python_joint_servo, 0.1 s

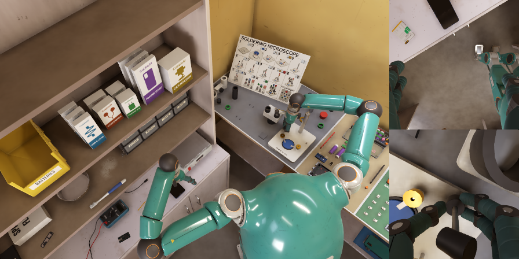R joints 106 69 -89 105 -83 74 -97, 493 -207 44, 1 3 -100, 90 -43 -1, 16, tips 0 -18 145, 12 15 146, -12 15 147. L joints 124 138 -81 138 -63 104 -62, 223 421 205, 0 0 -100, 0 -100 0, 126, tips 0 75 145, 12 -74 147, -12 -74 147. Torso joints 431. Base. Camera -253 332 1350, 55 -3 -84, -19 -98 -9
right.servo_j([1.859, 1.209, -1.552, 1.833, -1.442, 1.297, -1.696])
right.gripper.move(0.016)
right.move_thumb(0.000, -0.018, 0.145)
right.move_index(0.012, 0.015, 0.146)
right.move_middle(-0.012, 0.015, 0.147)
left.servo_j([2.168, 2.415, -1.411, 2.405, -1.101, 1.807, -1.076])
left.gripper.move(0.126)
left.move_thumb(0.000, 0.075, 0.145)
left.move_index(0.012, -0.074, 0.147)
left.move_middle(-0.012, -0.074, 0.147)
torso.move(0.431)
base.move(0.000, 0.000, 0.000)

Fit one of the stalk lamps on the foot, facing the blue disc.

right.servo_j([1.848, 1.204, -1.555, 1.831, -1.451, 1.287, -1.696])
right.gripper.move(0.001)
right.move_thumb(0.000, -0.003, 0.139)
right.move_index(0.012, 0.004, 0.142)
right.move_middle(-0.012, 0.003, 0.142)
